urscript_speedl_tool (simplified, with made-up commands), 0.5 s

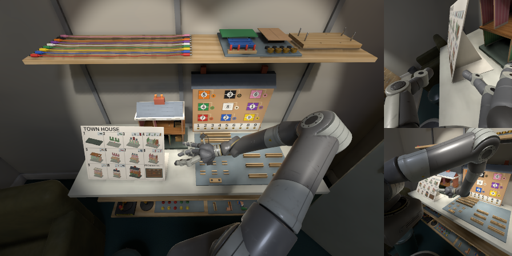R -57 739 539, -96 27 -4, 9 47 88, 69, tips 0 -47 176, 30 124 158, 0 45 178, -30 122 159. Base. Camera 891, 0 70 72, 100 0 0

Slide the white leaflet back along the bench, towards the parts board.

speedl(in_tool([-0.020, -0.119, -0.160, 0.02, 0.00, 0.00]), a=5)
rq_move(138)
set_thumb([0.000, 0.000, 0.000])
set_index([0.000, 0.002, -0.003])
set_middle([0.000, 0.000, 0.000])
set_ring([0.000, 0.002, -0.002])
set_base([0.000, 0.000, 0.000])
